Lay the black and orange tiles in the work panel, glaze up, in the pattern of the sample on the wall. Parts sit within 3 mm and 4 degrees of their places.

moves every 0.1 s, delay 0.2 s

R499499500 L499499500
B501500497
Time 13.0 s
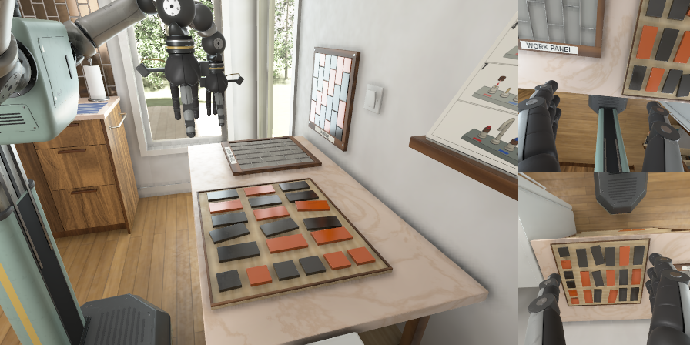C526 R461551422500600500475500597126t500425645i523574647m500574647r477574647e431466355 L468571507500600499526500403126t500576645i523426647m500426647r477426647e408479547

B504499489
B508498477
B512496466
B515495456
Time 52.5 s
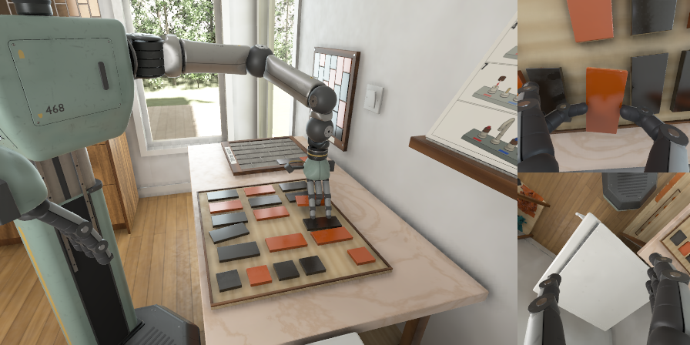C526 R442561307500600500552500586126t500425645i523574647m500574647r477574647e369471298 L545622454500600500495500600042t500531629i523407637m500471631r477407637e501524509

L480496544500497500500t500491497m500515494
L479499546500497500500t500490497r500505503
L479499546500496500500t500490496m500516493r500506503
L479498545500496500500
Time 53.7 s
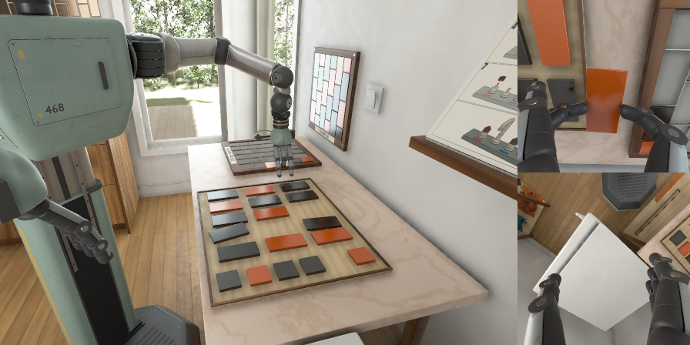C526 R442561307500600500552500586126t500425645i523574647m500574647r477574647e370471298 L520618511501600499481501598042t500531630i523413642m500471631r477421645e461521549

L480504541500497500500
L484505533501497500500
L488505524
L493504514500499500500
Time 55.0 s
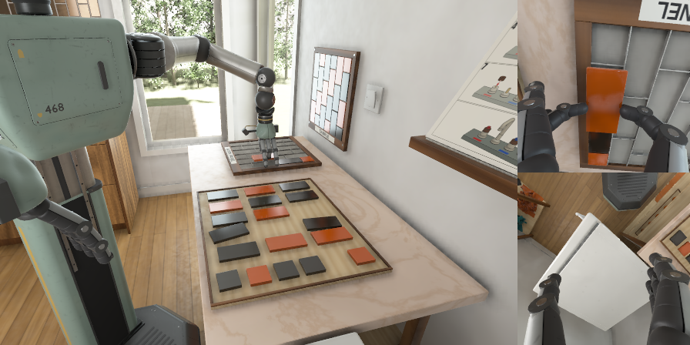C526 R442561307500600500552500586126t500425645i523574647m500574647r477574647e370471298 L509622534501600498475502597042t500531630i523410639m500471631r477413641e446519555

Li500493495r500491494
Li500493494r500491493
Li500496497
hold
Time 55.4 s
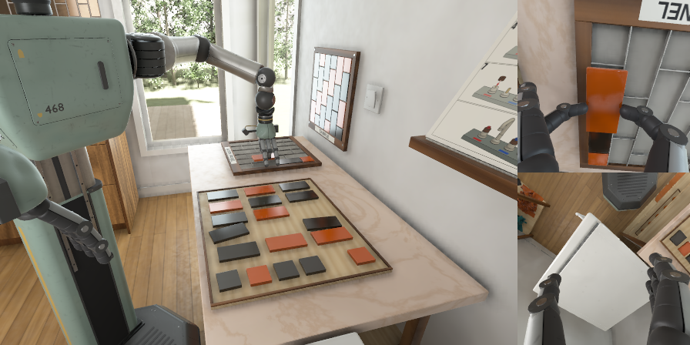C526 R442561307500600500552500586126t500425645i523574647m500574647r477574647e370471298 L509622534501600498475502597042t500531630i523402634m500471631r477402633e446519555

hold
L499506500
L499512500
L499513500499500500500
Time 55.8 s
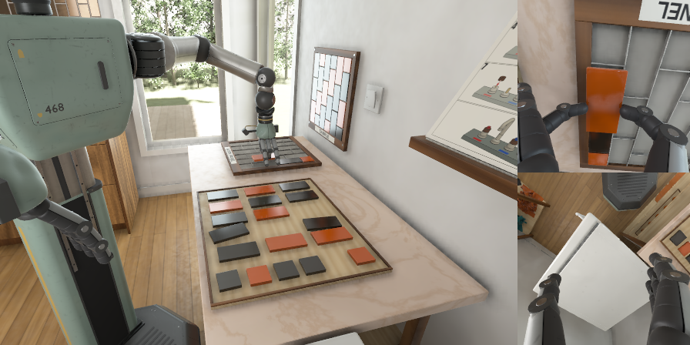C526 R442561307500600500552500586126t500425645i523574647m500574647r477574647e370471298 L509623534501600498475502597042t500531630i523400631m500471631r477399630e446519555

L499511500e505504499
L499508500e505505500
L499505500
L499503500500501500500
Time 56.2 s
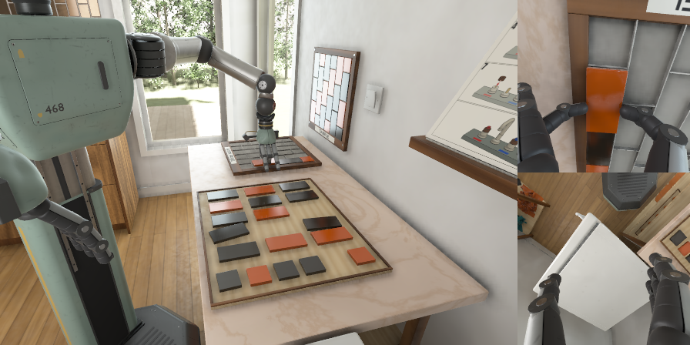C526 R442561307500600500552500586126t500425645i523574647m500574647r477574647e370471298 L509628534500600498475502597042t500531630i523400631m500471631r477399630e448520554

L499502499
hold
hold
Lt500491497i500498498m500514495r500498498
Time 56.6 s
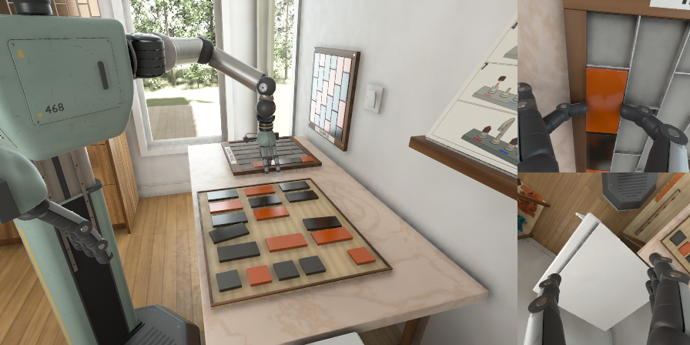C526 R442561307500600500552500586126t500425645i523574647m500574647r477574647e370471298 L510630534500600498476502597042t500531629i523399631m500471631r477398630e449521554

Lt500497499i500499499m500505499r500499499
Lt500501500i500500501m500499500r500501500
Lr500501501
Lt500502500i500501501m500498500
Lm500498500
Lt500503500m500497500
Lt500503500m500498500
Lt500503500
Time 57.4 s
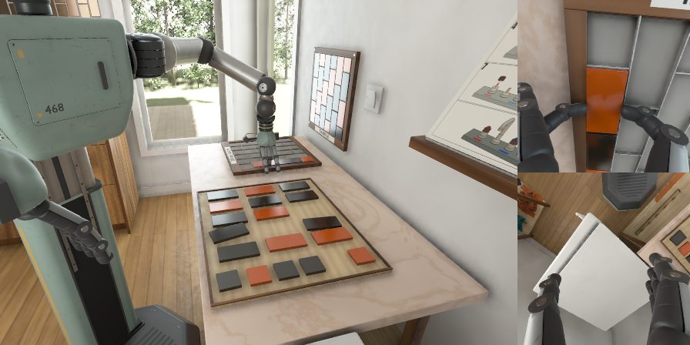C526 R442561307500600500552500586126t500425645i523574647m500574647r477574647e370471298 L510630534500600498476502597046t500533629i523400632m500469631r477399630e449521554

Lt500503500
L498498500
L498492500t500502501
L499485499t500499500i500499499
L499479493i500498498r500499499
L500477484t500498500m500501500
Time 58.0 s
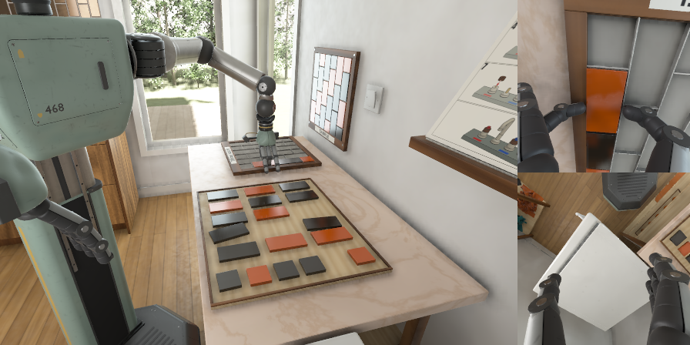C526 R442561307500600500552500586126t500425645i523574647m500574647r477574647e370471298 L509628534500600498476502597050t500536629i523400632m500468631r477399630e448520555

L501483469t500498500i500497497
L502490456
L502496449i500496496
L502498447
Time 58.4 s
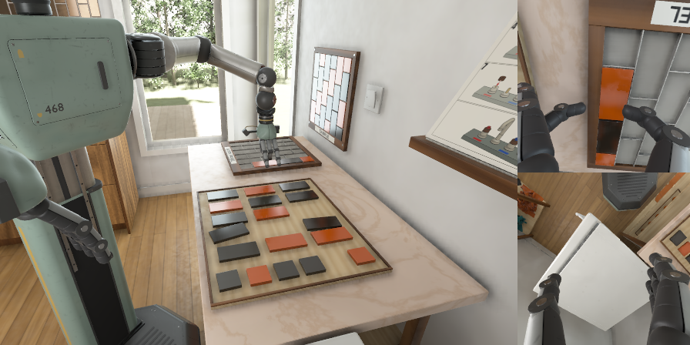C526 R441561307500600500552500586126t500425645i523574647m500574647r477574647e370471298 L510620524500600497476503597048t500534629i523400632m500469631r477398629e451520554

L502499446
L501499446
L501499445
L502498445
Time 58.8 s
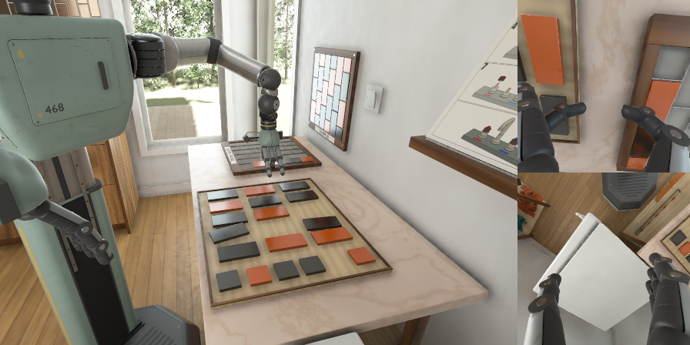C526 R442561307500600500552500586126t500425645i523574647m500574647r477574647e370471298 L512620501500600498476502597047t500533629i523400632m500469631r477398629e464521548

L502498445500500500500
L502499446e541503468
L502499445e541499463
L502498446500500499500e538499460
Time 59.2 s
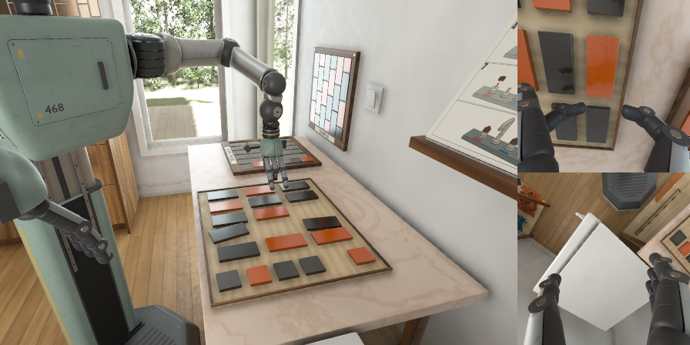C526 R442561307500600500552500586126t500425645i523574647m500574647r477574647e370471298 L513620478500600498476502597047t500533629i523400632m500469631r477398629e481523536

L502498445
L502499445500500500500
L502499445
L501499447e526497451
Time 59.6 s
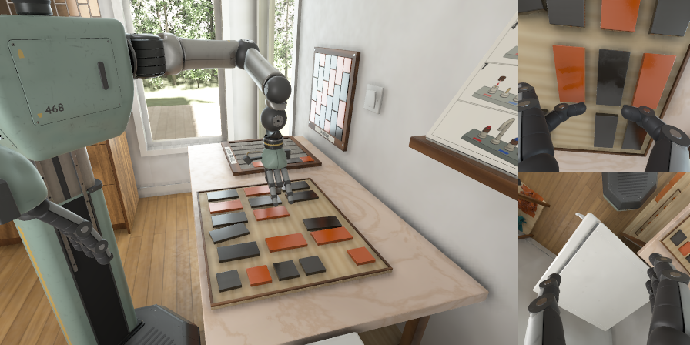C526 R442561307500600500552500586126t500425645i523574647m500574647r477574647e370471298 L514619454501600499476502597047t500533629i523400632m500469631r477398629e496523517

L501498446e525493445
L502499447e521495444
L502501446500500500500
L502503446
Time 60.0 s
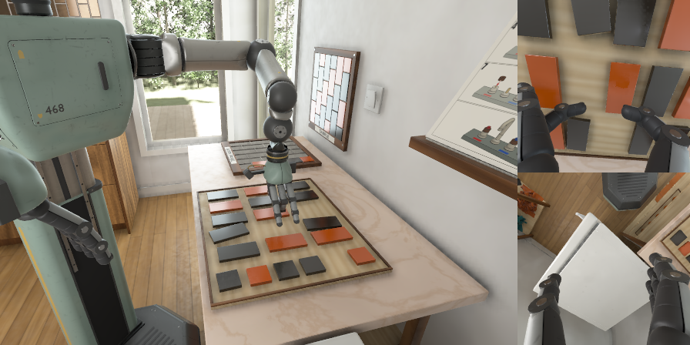C526 R442561307500600500552500586126t500425645i523574647m500574647r477574647e370471298 L516619431500600499476501597047t500533629i523400632m500469631r477398629e506521495

L502506445
L502509446
L501510448
L501509453
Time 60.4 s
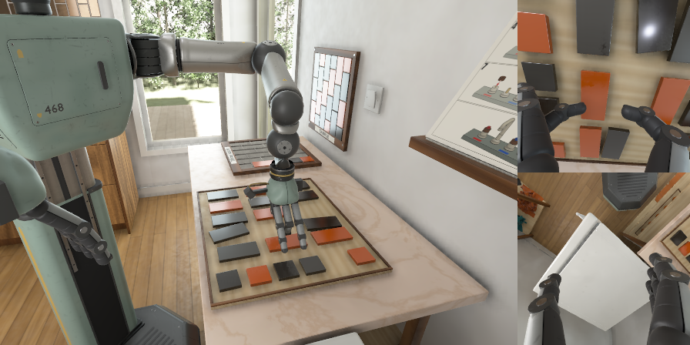C526 R442561307500600500552500586126t500425645i523574647m500574647r477574647e369471298 L517622407500600500476500597047t500533629i523400632m500469631r477398629e510524471

L501507461
L501505473
L501502484
L500499494500500500500
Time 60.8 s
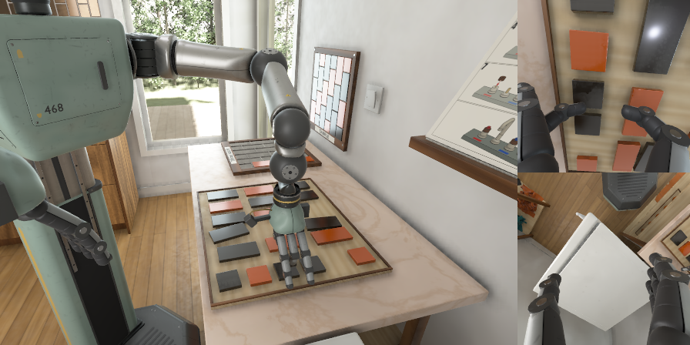C526 R441561307500600500552500586126t500425645i523574647m500574647r477574647e369471298 L518626388500600500476500597047t500533629i523400632m500469631r477398629e508527454

L500499499
hold
hold
hold
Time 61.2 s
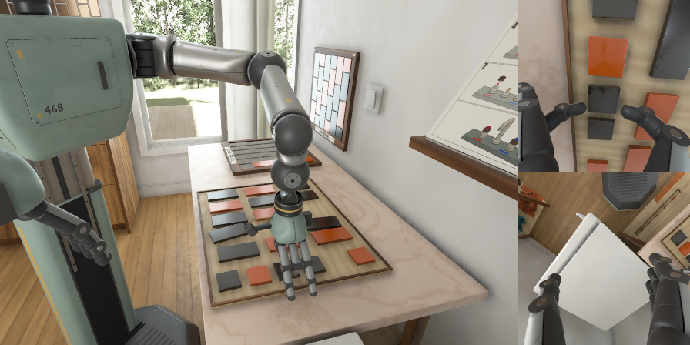C526 R441561307500600500552500586126t500425645i523574647m500574647r477574647e369471298 L519626384500600500476500597047t500533629i523400632m500469631r477398629e507527451

L499499501
hold
L500499502
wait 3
L500505502t500503503m500497503e499499497
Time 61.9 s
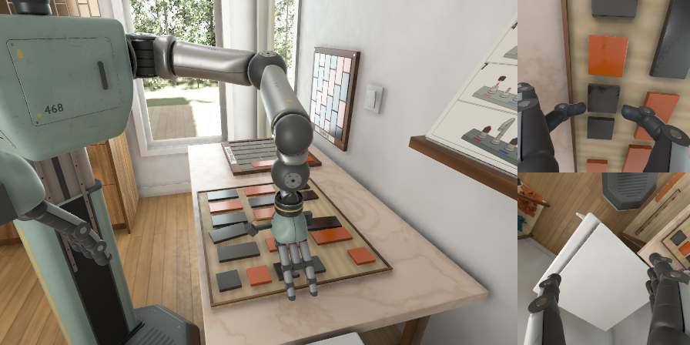C526 R441561307500600500552500586126t500425645i523574647m500574647r477574647e369471298 L519626385500600500476500597047t500533629i523400632m500469631r477398629e507527451

L501511502e499503494
L501511501
L500509501m500499501
L500505501500501499500
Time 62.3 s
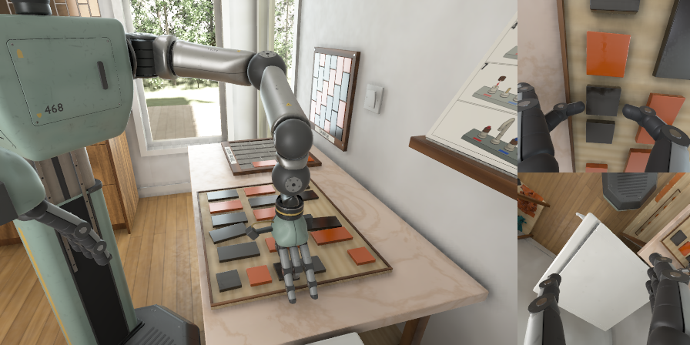C526 R441561307500600500552500586126t500425645i523574647m500574647r477574647e369471298 L519630385500600500476500597052t500536632i523400632m500466634r477398629e507528450

L499503502
L499501501500500500500
hold
hold
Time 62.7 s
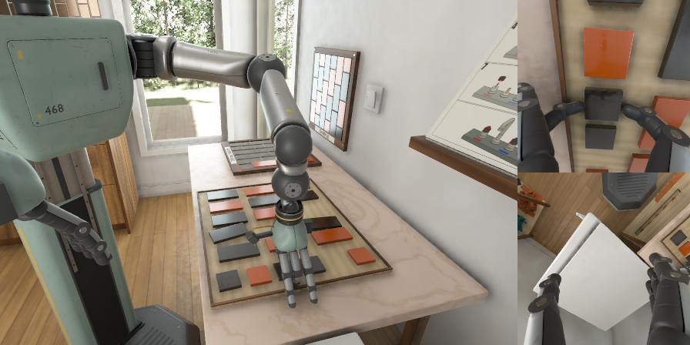C526 R441561307500600500552500586126t500425645i523574647m500574647r477574647e369471298 L519631385501600500476500597053t500536632i523400632m500466634r477398629e507529450

Lt500498498i500497497m500502498
L499499501t500494497m500505497
Lt500491497m500508497
Lt500498500i500497497m500501500
Lt500499500i500498498m500505499r500502502
Lt500495499i500501501m500512496r500506505
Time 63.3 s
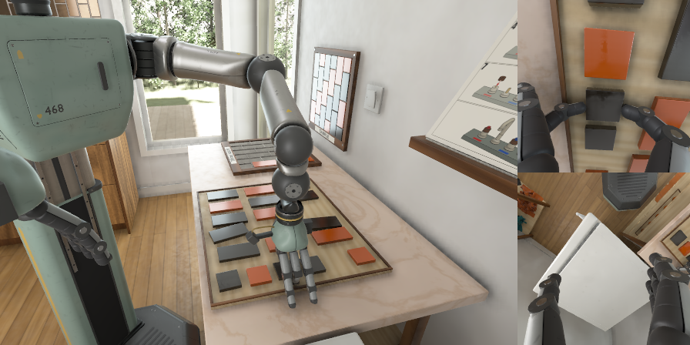C526 R441561307500600500552500586126t500425645i523574647m500574647r477574647e369471298 L519632385500600500476500597045t500532630i523401632m500469632r477398629e507529450

Lt500492498i500504503m500516494
Lt500493498i500506504m500512496r500506505
Lt500493496m500508496r500506505
Lt500494497i500505503m500506497r500507505
